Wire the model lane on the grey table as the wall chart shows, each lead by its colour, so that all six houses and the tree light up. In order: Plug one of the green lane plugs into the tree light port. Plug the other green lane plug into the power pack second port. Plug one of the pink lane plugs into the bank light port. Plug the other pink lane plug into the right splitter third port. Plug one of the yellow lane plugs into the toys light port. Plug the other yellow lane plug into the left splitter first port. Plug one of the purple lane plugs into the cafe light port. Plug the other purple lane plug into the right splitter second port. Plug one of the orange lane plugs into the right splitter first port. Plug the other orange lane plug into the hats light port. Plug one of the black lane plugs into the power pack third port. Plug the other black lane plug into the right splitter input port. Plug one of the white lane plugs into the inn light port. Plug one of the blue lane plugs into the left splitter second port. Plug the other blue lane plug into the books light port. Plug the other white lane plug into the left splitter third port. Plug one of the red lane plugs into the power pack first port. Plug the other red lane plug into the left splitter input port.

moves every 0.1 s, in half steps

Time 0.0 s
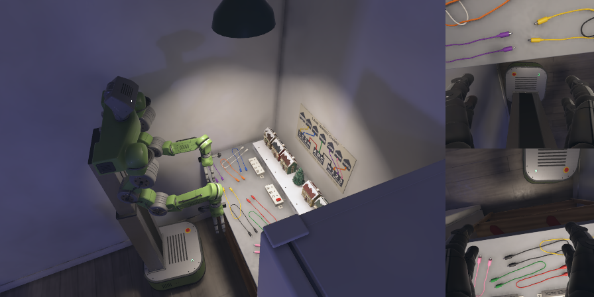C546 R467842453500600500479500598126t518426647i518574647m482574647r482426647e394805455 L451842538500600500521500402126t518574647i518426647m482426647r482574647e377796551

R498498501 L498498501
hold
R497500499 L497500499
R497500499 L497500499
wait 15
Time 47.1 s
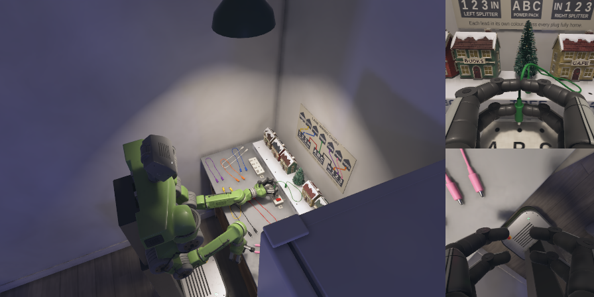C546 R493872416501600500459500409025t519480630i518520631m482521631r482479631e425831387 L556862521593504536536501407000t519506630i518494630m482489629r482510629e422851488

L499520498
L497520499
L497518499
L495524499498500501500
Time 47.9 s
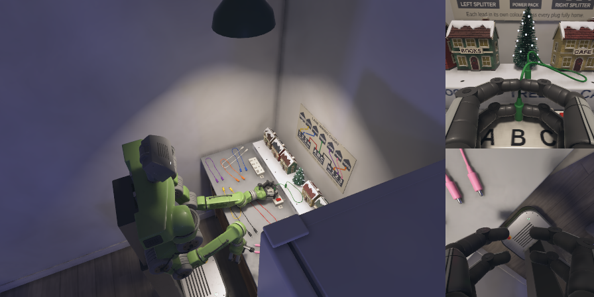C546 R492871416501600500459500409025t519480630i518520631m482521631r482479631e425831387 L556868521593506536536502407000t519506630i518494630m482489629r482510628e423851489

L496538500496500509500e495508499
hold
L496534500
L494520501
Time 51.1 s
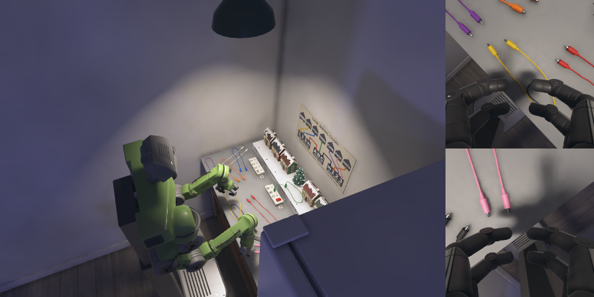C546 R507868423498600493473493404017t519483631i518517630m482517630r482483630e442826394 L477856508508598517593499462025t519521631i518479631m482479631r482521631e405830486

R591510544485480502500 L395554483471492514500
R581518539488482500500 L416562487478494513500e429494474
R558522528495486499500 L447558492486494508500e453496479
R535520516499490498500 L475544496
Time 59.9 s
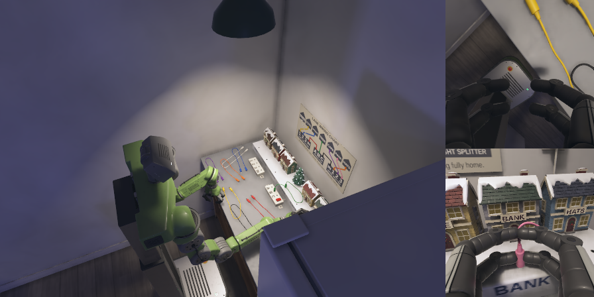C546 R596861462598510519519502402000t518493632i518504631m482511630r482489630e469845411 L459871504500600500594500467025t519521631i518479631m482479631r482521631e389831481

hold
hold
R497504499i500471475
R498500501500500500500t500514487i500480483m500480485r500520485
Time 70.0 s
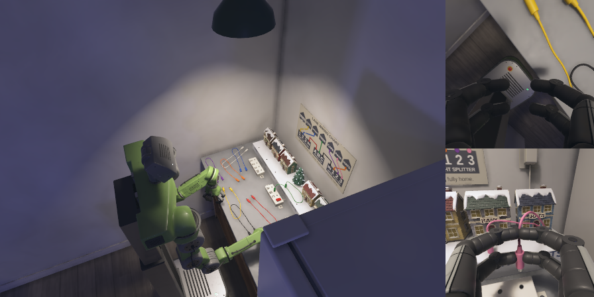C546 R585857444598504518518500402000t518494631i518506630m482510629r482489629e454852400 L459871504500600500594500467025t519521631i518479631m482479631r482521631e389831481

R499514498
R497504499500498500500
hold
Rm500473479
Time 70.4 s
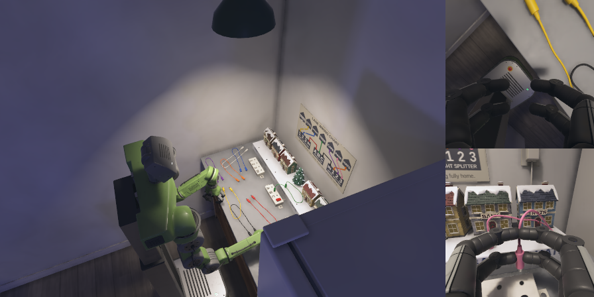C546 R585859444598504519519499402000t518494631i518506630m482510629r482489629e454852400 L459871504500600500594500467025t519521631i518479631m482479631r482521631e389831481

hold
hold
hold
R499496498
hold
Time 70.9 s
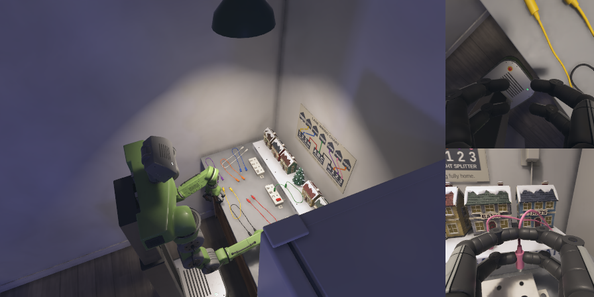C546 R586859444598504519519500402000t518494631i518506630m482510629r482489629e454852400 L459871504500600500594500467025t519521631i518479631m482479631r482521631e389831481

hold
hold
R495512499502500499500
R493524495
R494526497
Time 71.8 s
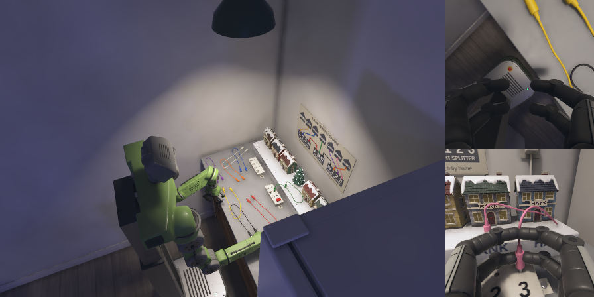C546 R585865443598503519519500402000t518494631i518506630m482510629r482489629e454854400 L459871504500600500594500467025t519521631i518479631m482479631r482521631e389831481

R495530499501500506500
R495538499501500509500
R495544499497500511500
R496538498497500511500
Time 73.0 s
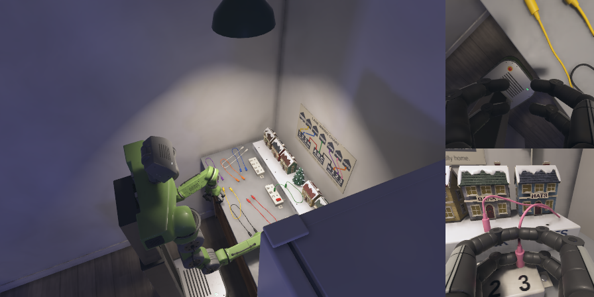C546 R585868443598509519519500402000t518494631i518505630m482511630r482489629e454852400 L459871504500600500594500467025t519521631i518479631m482479631r482521631e389831481

hold
R497504499t500517485i500475480m500475482r500525482
R497500499500500500500t500505492i500489490m500487491r500513491
Rt500491499i500508499m500503499r500497499
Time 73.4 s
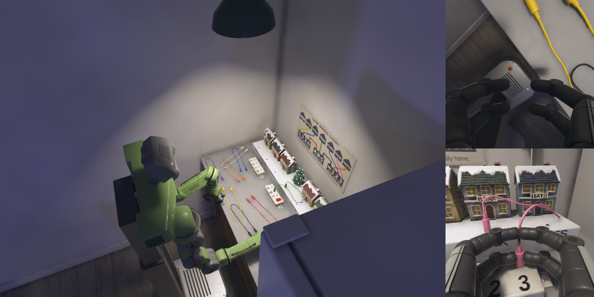C546 R585868443598509519519500402000t518493631i518505630m482511630r482489630e454852400 L459871504500600500594500467025t519521631i518479631m482479631r482521631e389831481

R496500500t500486501i500515501m500510501r500491501
R487496498t500486501i500517502m500511501r500489501
R476484495500502500500t500492500i500511501
R464464493501504502500t500498499i500504500m500503500r500497500
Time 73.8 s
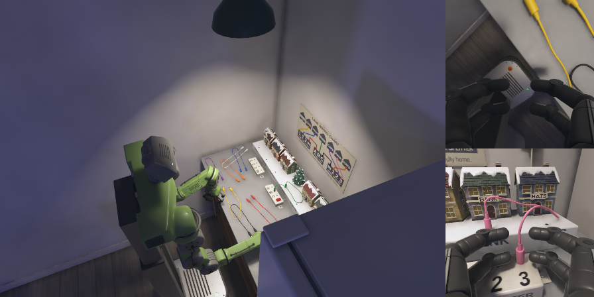C546 R582867443598510518518500402026t518479631i518521630m482521630r482479630e452852399 L459871504500600500594500467025t519521631i518479631m482479631r482521631e389831481

R457444490500508504500t500501500
R457430490498516508500i500499500m500499500r500501500
R459426489497526515500
R459438489500538523500
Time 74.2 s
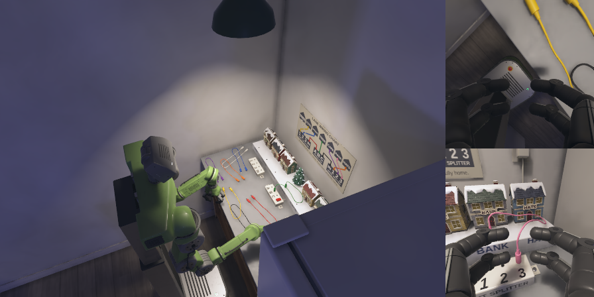C546 R573853441598516507507500400025t518479631i518521630m482521630r482479630e446849397 L459871504500600500594500467025t519521631i518479631m482479631r482521631e389831481

R457452486502546531500
R448464482504548539500
R438476478508546546500
R424488473513536555500e531470528
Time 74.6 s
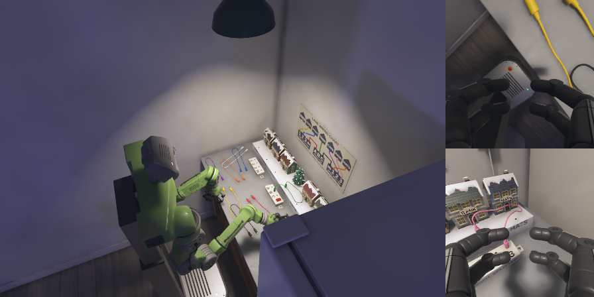C546 R562846436588542478475501403025t518480631i518520630m482521630r482479630e451844403 L459871504500600500594500467025t519521631i518479631m482479631r482521631e389831481

R410498469519524563500e521472516
R400510468521506567500
R393516468522490568500
R391522469519478563500
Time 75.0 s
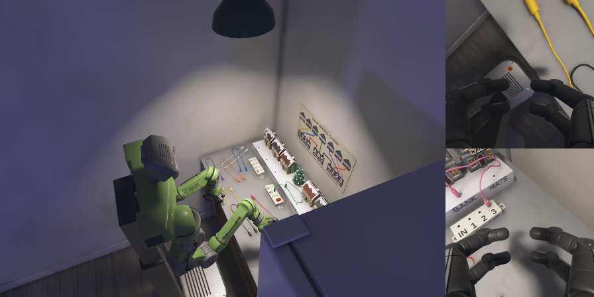C546 R541849430558580482470500405025t518480631i518520630m482521630r482479630e451838401 L459871504500600500594500467025t519521631i518479631m482479631r482521631e389831481

R390522470516472558500
R388526471510472552500
R389528472505470548500
R390534474502470543500
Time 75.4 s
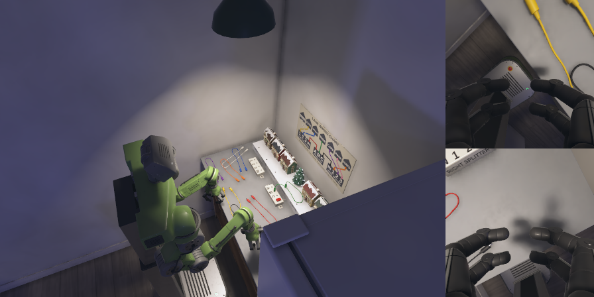C546 R516855424526597499492501400025t518479631i518520630m482521630r482479630e440832394 L459871504500600500594500467025t519521631i518479631m482479631r482521631e389831481

R392542473500470539500
R405554477498472532500
R424560482496474525500
R453556488497482515500
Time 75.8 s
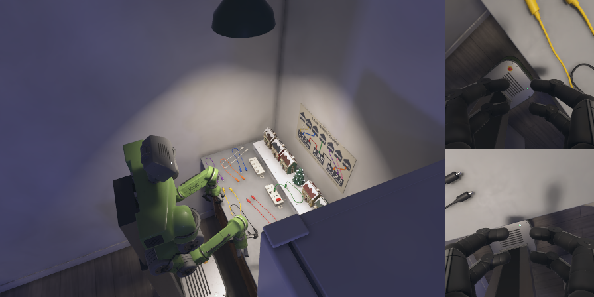C546 R495865420504600501514500401025t518479631i518520630m482521630r482479630e428829388 L459871504500600500594500467025t519521631i518479631m482479631r482521631e389831481

R479544496500490507500
R495524499499496503500
hold
hold
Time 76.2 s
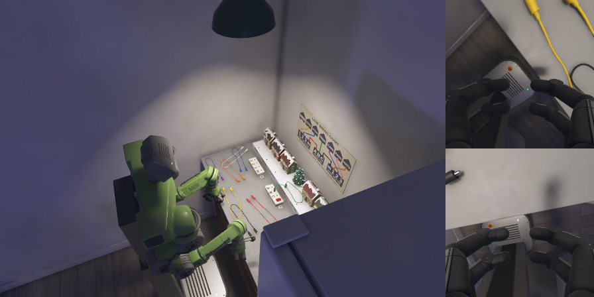C546 R493871419500600500518500402025t518479631i518520630m482521630r482479630e426831387 L459871504500600500594500467025t519521631i518479631m482479631r482521631e389831481

hold
B500504500
B500515500
B500531500
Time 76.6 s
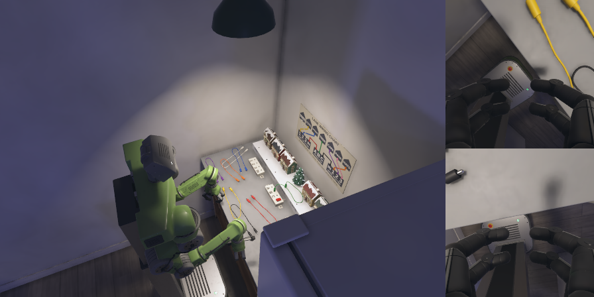C546 R492872421500600501518501402025t518480631i518520630m482521630r482479630e425831389 L458871506499600501594501467025t519521631i518479631m482479631r482521631e388831483

R496498509 B500543500
B500546500
B500542501
B500531501
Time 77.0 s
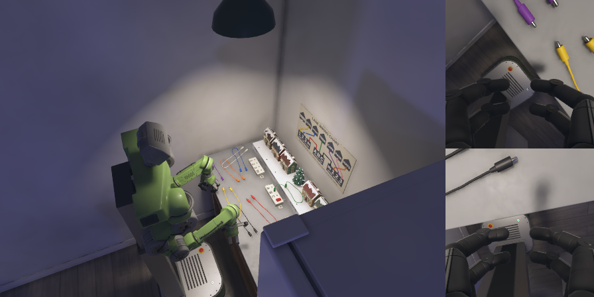C546 R484871442501600500518499402025t518479631i518520630m482521630r482479630e419831406 L450871527500600499595500467025t519521631i518479631m482479631r482521631e382831500

B500514500
hold
hold
hold
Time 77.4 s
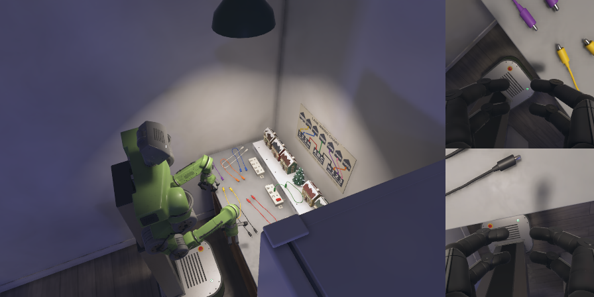C546 R484872441500600501518501402025t518479631i518520630m482521630r482479630e417831410 L451871525500600500594500467025t519521631i518479631m482479631r482521631e380831504

hold
hold
hold
hold
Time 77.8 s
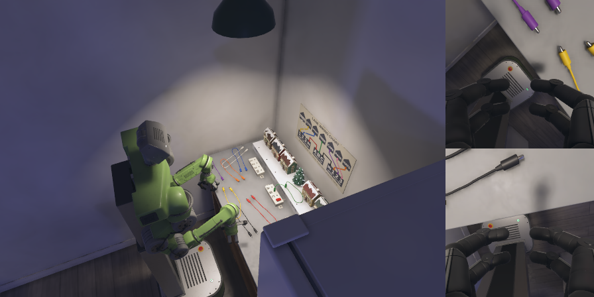C546 R484871442500600500518500402025t518479631i518520630m482521630r482479630e418831409 L450871527500600500595500467025t519521631i518479631m482479631r482521631e381831503

hold
hold
L515498503500490500500t500498500i500502500m500502500r500498500
L535496512500476500500t500499499i500503499m500503499r500497499
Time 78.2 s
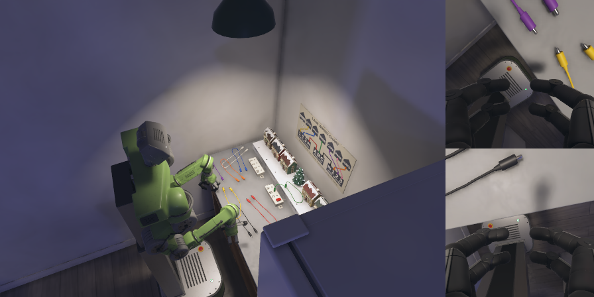C546 R484871442500600500518500402025t518479631i518520630m482521630r482479630e418831409 L452871527500600500596500472023t519520631i518480630m482480631r482520631e382831504

L556494520500456500500t500493497i500511495m500512495r500489495
L574492524500438500500t500499500i500501500m500501500r500499500e575502525
Re500500500 L581490524502426499500t500495498i500508497m500508497r500492497e577490524
L577488520502418499500t500501501i500497502m500497502r500503502
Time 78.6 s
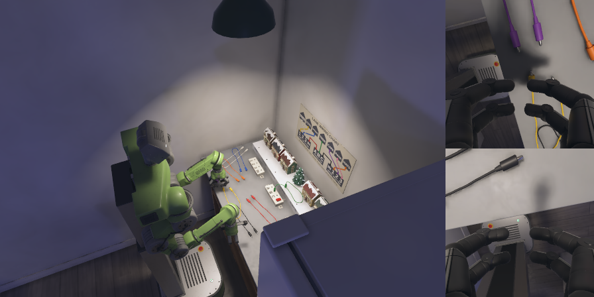C546 R484871442500600500518500402025t518479631i518520630m482521630r482479630e418831409 L468869532499600500598501519012t519515629i518487628m482487628r482513628e397831509

L567490516501412497500t500501501
L558490512501410497500
L548490507501412497500i500498501r500502501
L543492503502412499500
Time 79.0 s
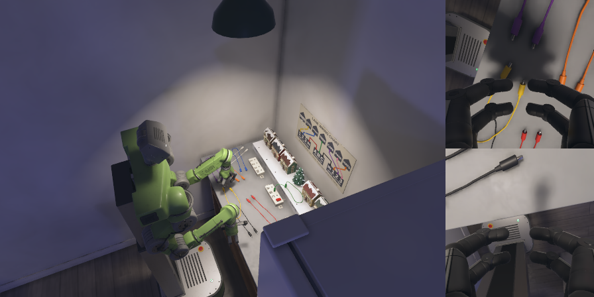C546 R484871442500600500518500402025t518479631i518520630m482521630r482479630e418831409 L480867535500600500565500576017t519517630i518483630m482484630r482517630e410832513

L538492501502412499500
L534494499501412497500
L529494494499412498500
L528494493499412498500
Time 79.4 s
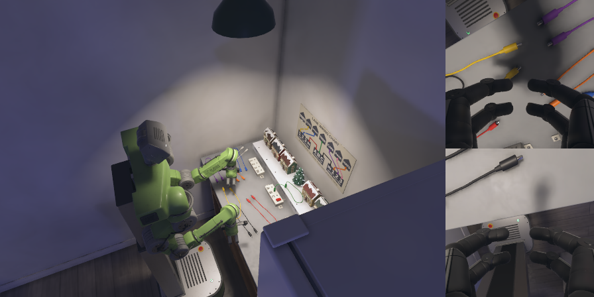C546 R484871442500600500518500402025t518479631i518520630m482521630r482479630e418831409 L488866534500600500505500600018t519517630i518483630m482484630r482517630e418832515

L525496492502410499500
L522498490502410499500
L519498489499412498500
L517498490499412498500
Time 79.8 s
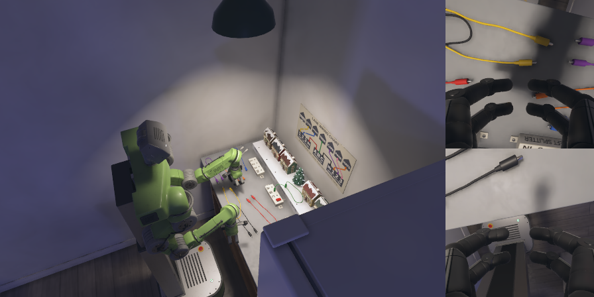C546 R484871442500600500518500402025t518479631i518520630m482521630r482479630e418831409 L493866532500600500442500582018t519517630i518483630m482484630r482517630e423831515

L513500490500412500500
L510502489500410500500
L506504490501410497500
L501506490501412497500
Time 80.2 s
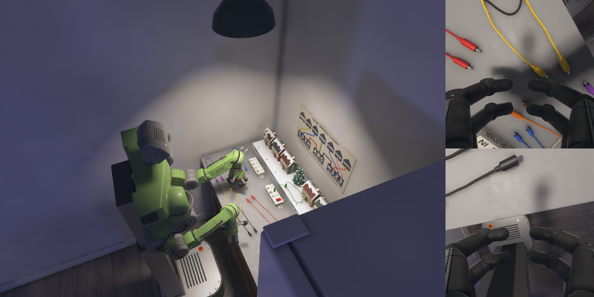C546 R484871442500600500518500402025t518479631i518520630m482521630r482479630e418831409 L495867530500600501404500528018t519517630i518483630m482484630r482517630e425832515

L496508489499412498500
L488512488500412500500
L477516488500416500500
L470518488500424500500
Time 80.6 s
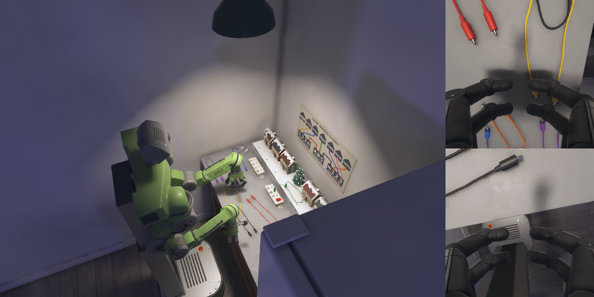C546 R484871442500600500518500402025t518479631i518520630m482521630r482479630e418831409 L493869528500600500404500473018t519517630i518483630m482484630r482517630e423835514

L467518487500442500500
L471516489500464500500
L483510494500482500500
hold
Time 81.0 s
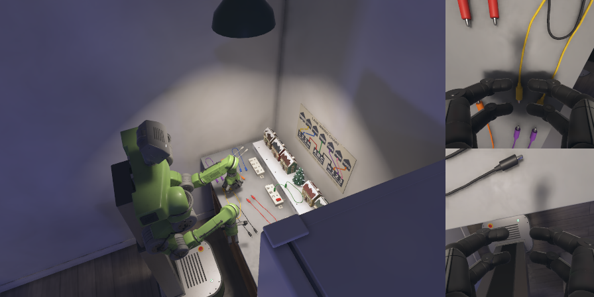C546 R484871442500600500518500402025t518479631i518520630m482521630r482479630e418831409 L488873526500600500417500445018t519517630i518483630m482484630r482517630e417838513

hold
L499514498499500498500
L499530498e495516499
L499538498e490510499
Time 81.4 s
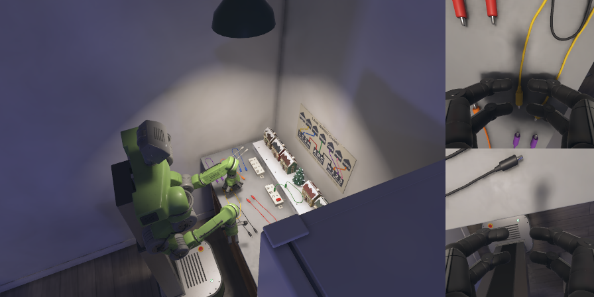C546 R484871442500600500518500402025t518479631i518520630m482521630r482479630e418831409 L488877526500600500417500445018t519517630i518483630m482484630r482517630e416840513

L499538498e490508499
L497532499
L497522499
L500512500
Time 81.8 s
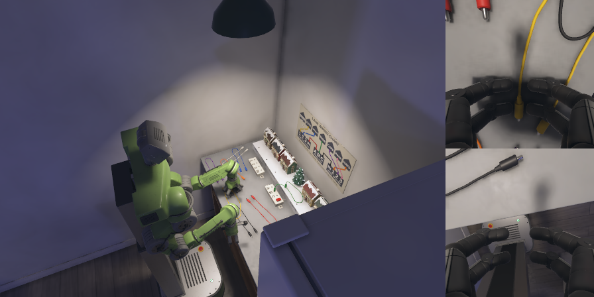C546 R484871442500600500518500402025t518479631i518520630m482521630r482479630e418831409 L488884526500600500417500445018t519517630i518483630m482484630r482517630e415842512

L499508498
L497504499
hold
hold
Lt500494500i500504500m500504500r500495500
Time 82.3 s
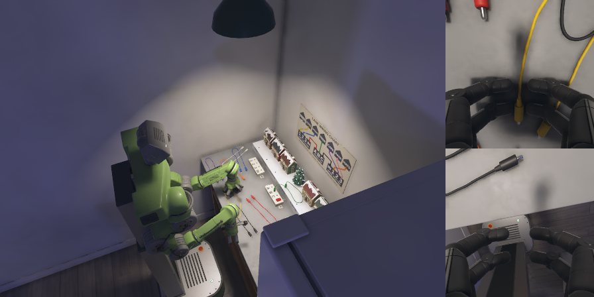C546 R484871442500600500518500402025t518479631i518520630m482521630r482479630e418831409 L488884525500600500417500445017t519517630i518483630m482484630r482517630e415843512

hold
Li500504500m500505500
Lt500497500i500504500m500505500r500495500
Lt500497500i500504500m500499500r500501500
